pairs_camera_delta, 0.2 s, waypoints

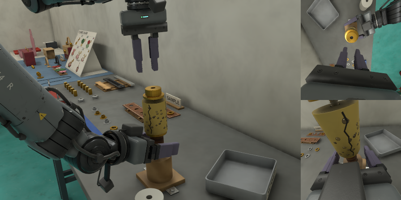R 21 103 670, 67 5 74, 72 17 -67, 80. L -8 -79 640, 8 94 32, -98 13 -15, 24. Base. Camera 417, -7 -94 -33

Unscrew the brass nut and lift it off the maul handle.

R: position x=+0 y=+0 z=+0 | L: position x=+0 y=+1 z=+0 rotation rx=+0.1 ry=+0.9 rz=+0.4 | base forward=+0 left=+0 turn_left=+0.0
